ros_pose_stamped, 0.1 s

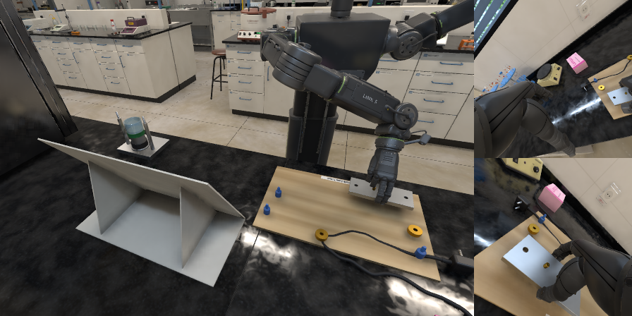R 492 84 943, 0 0 -100, 94 -34 0, 56, tips 12 6 105, 20 75 105, 6 75 105, -8 35 48, -18 34 44. L 444 293 1238, 0 0 -100, -100 0 0, 81, tips 13 10 103, 18 -89 104, 3 -90 105, -11 -90 102, -24 -88 86. Base. Camera 993 -233 1424, -79 -11 -60, -11 99 -5
right_pose: {position: {x: 0.4923, y: 0.0839, z: 0.9432}, orientation: {x: -0.819, y: -0.574, z: -0.001, w: 0.002}}
right_gripper: {position: 0.0562}
right_thumb: {thumb_x: 0.0124, thumb_y: 0.0060, thumb_z: 0.1046}
right_index: {index_x: 0.0198, index_y: 0.0747, index_z: 0.1054}
right_middle: {middle_x: 0.0056, middle_y: 0.0748, middle_z: 0.1054}
right_ring: {ring_x: -0.0083, ring_y: 0.0347, ring_z: 0.0477}
right_little: {little_x: -0.0182, little_y: 0.0342, little_z: 0.0436}
left_pose: {position: {x: 0.4442, y: 0.2929, z: 1.2378}, orientation: {x: 0.707, y: -0.707, z: 0.000, w: 0.002}}
left_gripper: {position: 0.0806}
left_thumb: {thumb_x: 0.0126, thumb_y: 0.0103, thumb_z: 0.1033}
left_index: {index_x: 0.0177, index_y: -0.0890, index_z: 0.1043}
left_middle: {middle_x: 0.0034, middle_y: -0.0895, middle_z: 0.1053}
left_ring: {ring_x: -0.0106, ring_y: -0.0901, ring_z: 0.1021}
left_little: {little_x: -0.0237, little_y: -0.0879, little_z: 0.0857}
base: {forward: 0.0000, left: 0.0000, turn_left: 0.000}

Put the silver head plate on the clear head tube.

right_pose: {position: {x: 0.5117, y: 0.0402, z: 0.9961}, orientation: {x: -0.792, y: -0.609, z: 0.007, w: 0.044}}
right_gripper: {position: 0.0411}
right_thumb: {thumb_x: 0.0145, thumb_y: 0.0379, thumb_z: 0.0984}
right_index: {index_x: 0.0187, index_y: 0.0579, index_z: 0.1044}
right_middle: {middle_x: 0.0052, middle_y: 0.0590, middle_z: 0.1030}
right_ring: {ring_x: -0.0083, ring_y: 0.0348, ring_z: 0.0473}
right_little: {little_x: -0.0180, little_y: 0.0343, little_z: 0.0435}
left_pose: {position: {x: 0.4433, y: 0.2925, z: 1.2382}, orientation: {x: 0.707, y: -0.707, z: 0.000, w: 0.001}}
base: {forward: 0.0000, left: 0.0001, turn_left: 0.001}
